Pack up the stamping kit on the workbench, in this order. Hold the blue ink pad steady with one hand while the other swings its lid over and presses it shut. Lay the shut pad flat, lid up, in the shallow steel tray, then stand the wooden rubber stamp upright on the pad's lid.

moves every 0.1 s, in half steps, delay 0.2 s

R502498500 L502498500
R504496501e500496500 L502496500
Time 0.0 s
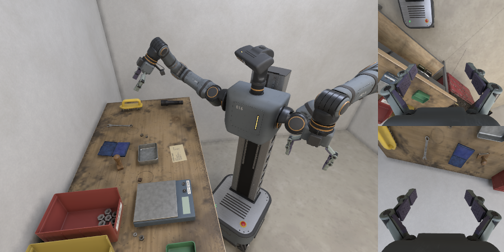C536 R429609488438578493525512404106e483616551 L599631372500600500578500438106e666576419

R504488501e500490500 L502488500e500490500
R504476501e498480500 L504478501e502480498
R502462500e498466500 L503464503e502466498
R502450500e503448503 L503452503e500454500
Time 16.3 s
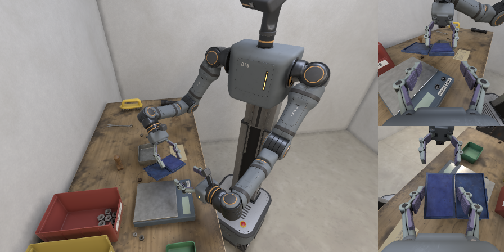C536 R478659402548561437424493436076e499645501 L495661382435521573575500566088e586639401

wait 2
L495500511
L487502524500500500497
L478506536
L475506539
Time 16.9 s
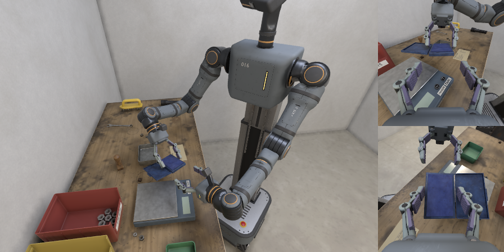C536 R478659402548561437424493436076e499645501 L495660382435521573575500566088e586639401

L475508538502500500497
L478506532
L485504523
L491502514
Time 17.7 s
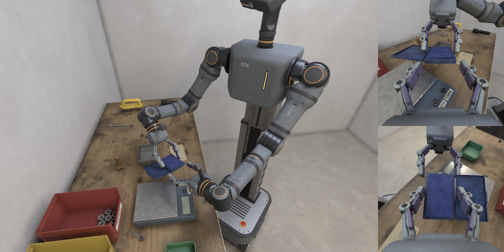C536 R477659403547561437423494436076e498645501 L488663391435521573575500567086e582640407

L503498507500502500471
hold
hold
hold
hold
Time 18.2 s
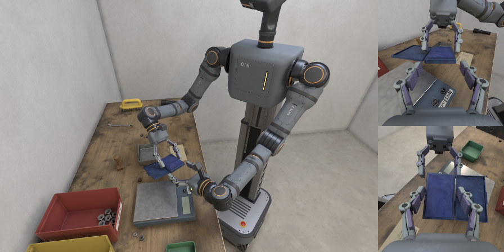C536 R477659403548561437423494436076e498645501 L488663391434521573574500567086e583640407

R504494493496500501500
hold
hold
L507498508500506498515
L509498504
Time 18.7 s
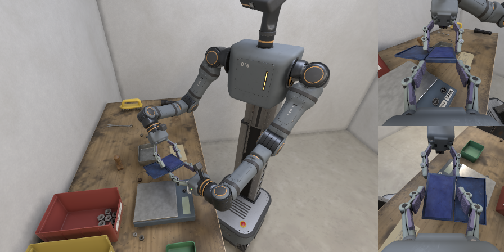C536 R478659403548561437424494436076e498645501 L488663391434521572574500568071e583640407

L515496499
L517496489
L518494484
L518494482
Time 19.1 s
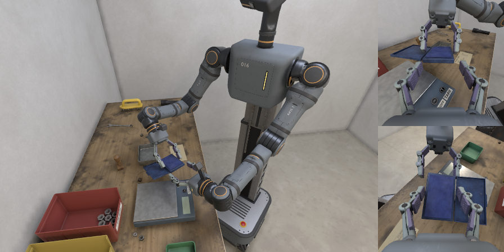C536 R478659402548561436424493436076e499645501 L489663391435521573575499566086e583640407

L515496489
hold
hold
hold
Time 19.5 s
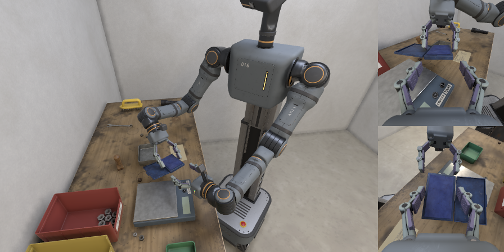C536 R478659402548561436424493436076e499645501 L491662388436521574575499566086e584640405

L498498498500506498500
L495498495499512496503
L490498498499514496500
L488500506499512496500
L486502515
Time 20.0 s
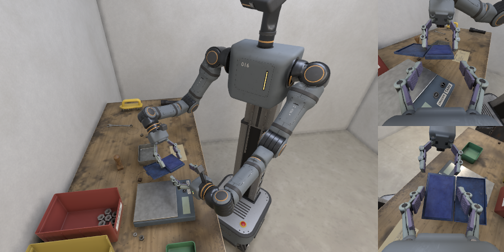C536 R478659402548561436424493436076e499645501 L490662387439522576578498563086e582638402

L487502522
L489500522
L494500517
L498498510
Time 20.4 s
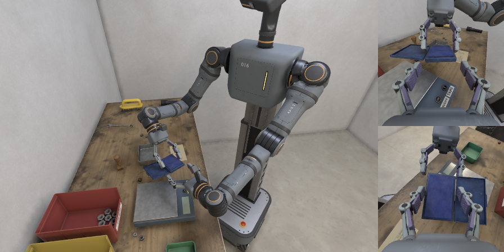C536 R478659402548561436424493436076e499645501 L487663390443523579580497559089e578633400

hold
hold
L504498501
L504498501500500500469
hold
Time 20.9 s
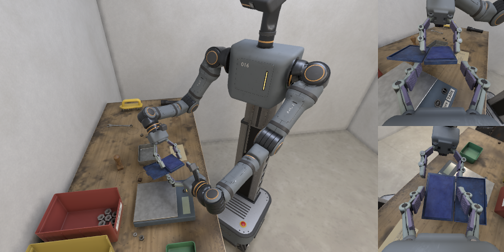C536 R478659402548561436424493436076e499645501 L486663391443523579580497559089e577634401

hold
hold
hold
hold
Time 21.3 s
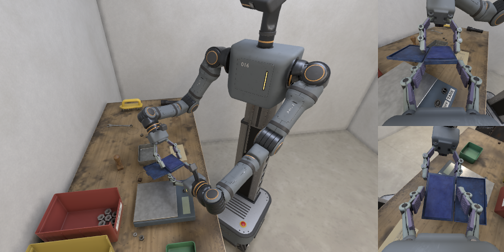C536 R478659402548561436424493436076e499645501 L486663391443523579580497560071e577634401

hold
hold
R502498500500500500510
hold
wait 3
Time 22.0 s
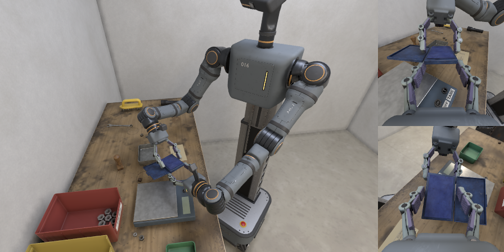C536 R478659402548560436424493436079e498645501 L486663391443524579580497560071e577634401

hold
R502490502
R499474506
R481466510500502500484
R452472514503502497500
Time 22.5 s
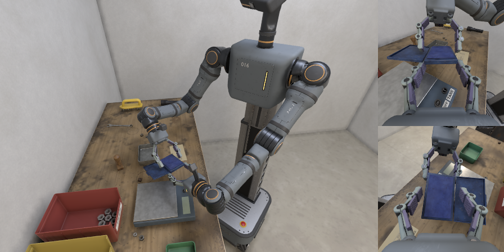C536 R477659402548560436424493436086e498645501 L486663391443524579580497559071e577634401

R418490517504504493460
R392506515504506491500
R380518514505508489460
R378522516507508489469
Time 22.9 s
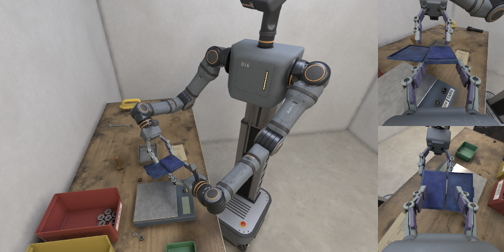C536 R468655404549560437423496437059e492642501 L486663391443524579580497560071e577634401

R404532509506506491462
R447546498
R492556482502504498500
R521554470
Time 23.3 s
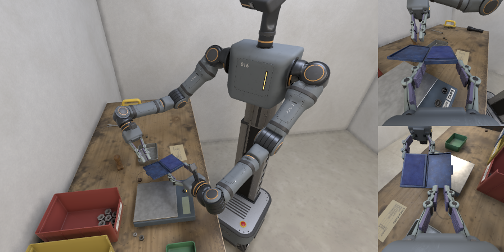C536 R448660406551558437420504440006e483634495 L486663391443524578580497560071e577634401

R533540462
R532522466
R521492478
R511458496
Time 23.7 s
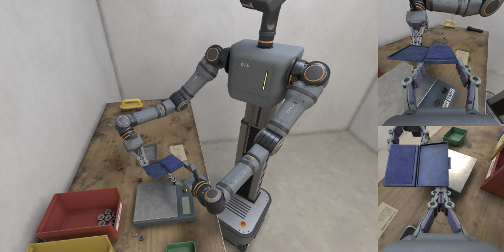C536 R450669401550559436420504441000e485635489 L486663391443524579580497559071e578634401

R507432514
R513422525
R523426534
R536434539
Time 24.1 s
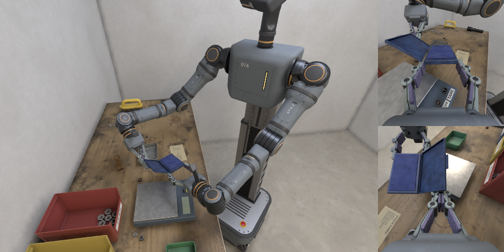C536 R452662401550559436419504441000e486635489 L486663391443523579580497560071e578634401

R552448540
R565460537
R574474527
R579486514
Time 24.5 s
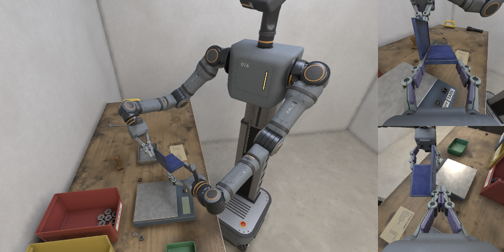C536 R458651407549559436419504441000e485636499 L486663391443523579580497559071e577634401

R581494496
R579498479
R575498466
R570500460
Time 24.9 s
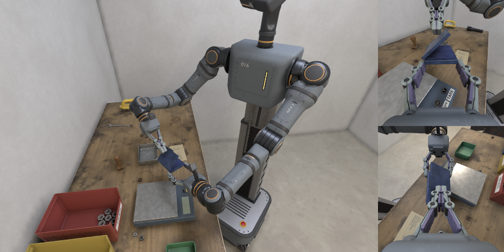C536 R471649409549559436419504441000e489638508 L486663391443524579580497559071e577634401

R564502459
R558504462
R546506469 L503496503
R531512482 L503494503
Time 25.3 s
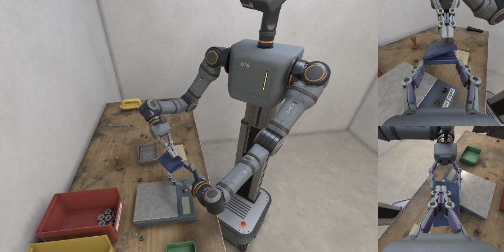C536 R483650402550559436419504441000e497644502 L486663391443524579580497559071e577634401

R516514491
R507512497 L502492502
R502506498
hold
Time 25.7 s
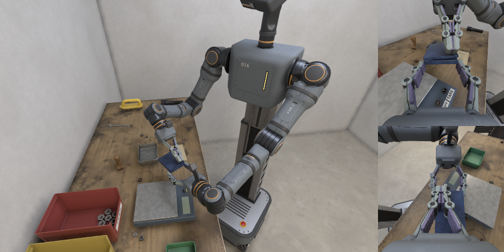C536 R488652398550559436419504441000e503648497 L486663391443524579580497559071e577634401

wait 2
R504504499 L503492503
R504506499
L503492505
hold
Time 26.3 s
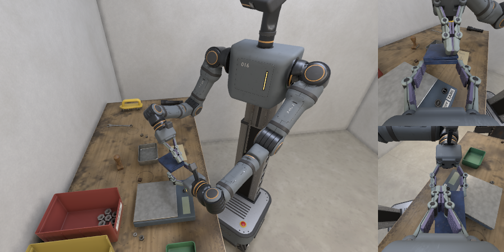C536 R488652398550559436420504441000e503648496 L486663391443524578580497559071e577634401

hold
hold
R500488502500500502510 L502496502
R497476503500500502526 L503500503
R495468503 L504502501
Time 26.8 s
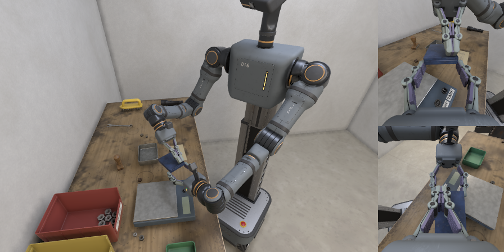C536 R488653398550559436420504441000e504648496 L486663391443524578580497560071e577634401

R494470501500500500540
R493482496500500500540
R489492493500500500540
R489500493500500500537
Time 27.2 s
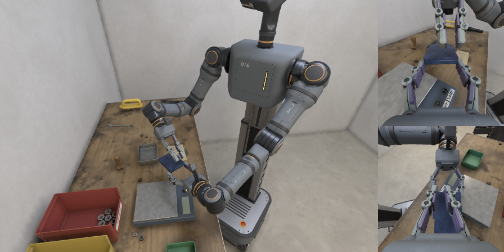C536 R486648398550559436420504441024e502647496 L486663391443523579580497559071e577634401

R489500493500500502538
R491500494
R493500492498500502515
R495500495
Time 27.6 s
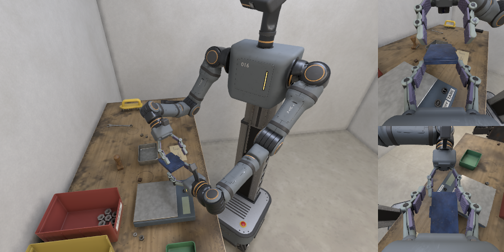C536 R484648397550559436420504441080e500646494 L486663391443524579580497559071e577634401

hold
R500498500
R502498500
hold
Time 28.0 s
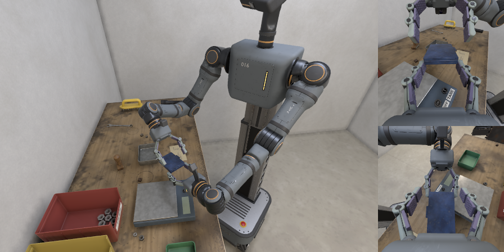C536 R483648396550558436420503441088e500646493 L486663391443524579580497559071e577634401

hold
R502506498502500500500
R502516498502500500497
R503526497
R505530497502500500500
R505528497
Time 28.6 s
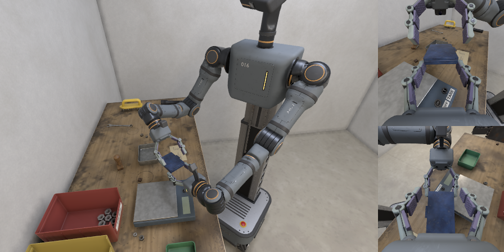C536 R483650396550559436420503441088e500646493 L486663391443524579580497559071e577634401

R504520499
R504508499
hold
hold
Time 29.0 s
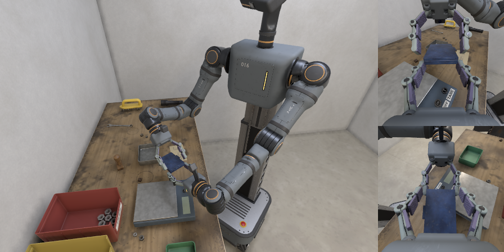C536 R483655395550560437420504440085e502647492 L486663391443524579580497559071e577634401

hold
R502498500500500500473
hold
hold
hold
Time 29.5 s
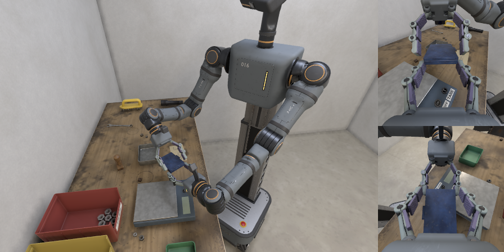C536 R483655395550560437420504441085e502647492 L486663391443524579580497559071e577634401

hold
hold
hold
hold
L503496503500500500519
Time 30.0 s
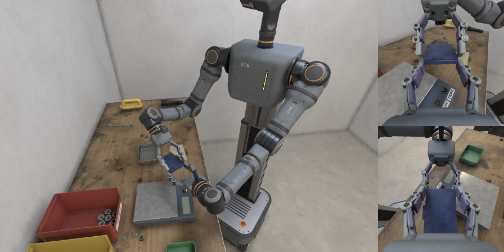C536 R483655395550560437420504440071e502647492 L486663391443524578580497560071e577634401

hold
hold
hold
L504498501
hold
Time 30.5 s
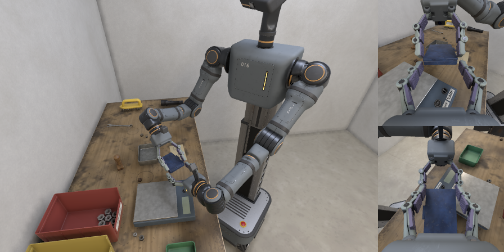C536 R483655395550560437420504441071e502647492 L486663391443524578580497560088e577634401

L507498497
L512496490
R503492503 L521492478
R502484502 L531488464
R493476511 L544488450
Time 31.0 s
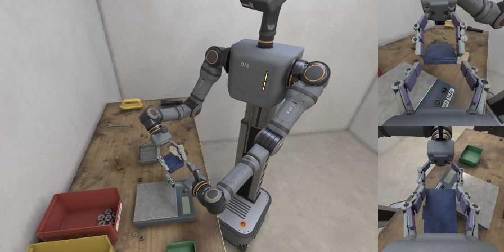C536 R483655395550559437420504441071e502647492 L487663391443524578580497560090e578634401

R481474522500504502500 L556490441
R462488543500512502500 L562494444
R441508565498520502500 L555494455
R423526579498526500500 L541496472
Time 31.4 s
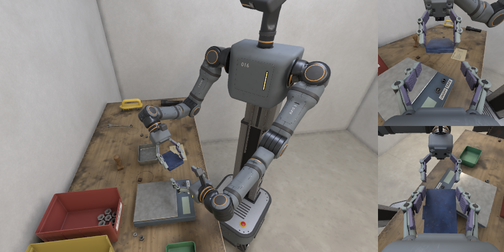C536 R481652396549560437419504441071e500646493 L493662383443524578580497560090e581633397

R415534588498528500500 L523496489
R412538589498530502500
R415538588498530502500
R415538586498530502500 L502498500
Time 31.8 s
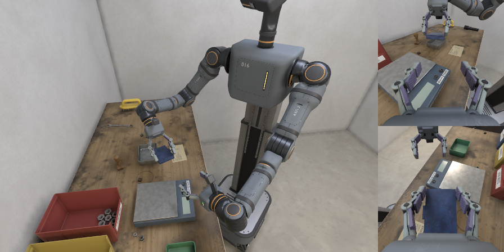C536 R471655406541559431413503451071e492640513 L500661376443524578580497560090e585634393

R417536586500530502500
R420534583500528502500
R428532576500526502500
R446524558500520502500
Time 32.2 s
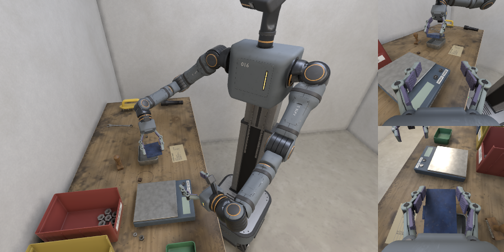C536 R454663423526558423405502469071e487626533 L500661376443524579580497560090e585634393

R470512532
R493502513500504502500
R502496502
hold
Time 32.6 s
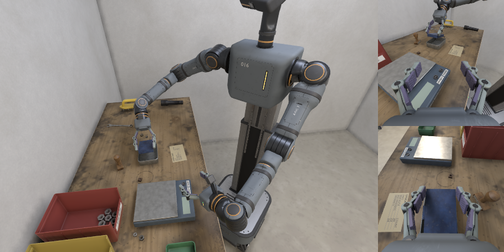C536 R443668434516558420402501482071e484615541 L500661376443524578580497560090e585634393

hold
hold
R509510498
R512524494
